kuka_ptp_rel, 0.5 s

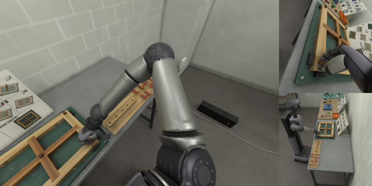R joints 126 33 35 123 -78 -13 0, 399 -13 38, -3 -5 -100, 34 94 -5, 9, tips 13 26 104, 19 47 105, 5 48 105, -8 36 47. Torso joints 773. Base. Head -43 48. Camera 108 -55 586, 49 -46 -74, -68 -73 0

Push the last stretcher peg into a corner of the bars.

GRIP(17.6)
SET_thumb({thumb_x -0.5, thumb_y -13.4, thumb_z 2.3})
SET_index({index_x 1.0, index_y 9.2, index_z 1.5})
SET_middle({middle_x 0.3, middle_y 8.7, middle_z 1.4})
